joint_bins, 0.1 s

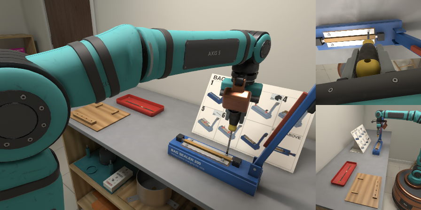R joints 32 0 91 0 88 156, 569 -321 219, 0 0 -100, -14 -99 0, 33. Base. Camera -42 -281 518, 85 32 -42, 36 -93 2

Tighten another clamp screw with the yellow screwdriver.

128 128 127 128 129 117 53 128 128 128
